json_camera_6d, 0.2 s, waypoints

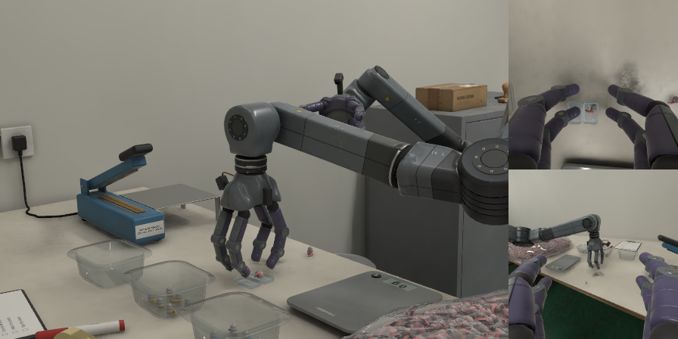R 161 -103 1599, -42 32 -85, -90 -4 43, 151, tips 22 -87 176, 22 87 176, -22 87 176, -22 -87 176. L -7 175 1317, 0 97 25, 75 -16 65, 47, tips 22 33 176, 22 -33 176, -22 -32 176, -22 32 176. Camera 469, -3 -98 -20
{"right": {"position": [0.161, -0.103, 1.599], "rotation": [-0.105, -0.947, -0.303, -0.903, -0.037, 0.428], "gripper": 0.151, "thumb": [0.022, -0.087, 0.176], "index": [0.022, 0.087, 0.176], "middle": [-0.022, 0.087, 0.176], "ring": [-0.022, -0.087, 0.176]}, "left": {"position": [-0.007, 0.175, 1.317], "rotation": [-0.666, -0.186, 0.722, 0.746, -0.160, 0.647], "gripper": 0.047, "thumb": [0.022, 0.033, 0.176], "index": [0.022, -0.033, 0.176], "middle": [-0.022, -0.032, 0.176], "ring": [-0.022, 0.032, 0.176]}}

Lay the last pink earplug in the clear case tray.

{"right": {"position": [0.161, -0.103, 1.599], "rotation": [-0.105, -0.947, -0.303, -0.903, -0.037, 0.428], "gripper": 0.151, "thumb": [0.022, -0.087, 0.176], "index": [0.022, 0.087, 0.176], "middle": [-0.022, 0.087, 0.176], "ring": [-0.022, -0.087, 0.176]}, "left": {"position": [-0.007, 0.174, 1.317], "rotation": [-0.667, -0.186, 0.722, 0.745, -0.160, 0.647], "gripper": 0.046, "thumb": [0.022, 0.033, 0.176], "index": [0.022, -0.033, 0.176], "middle": [-0.022, -0.033, 0.176], "ring": [-0.022, 0.033, 0.176]}}
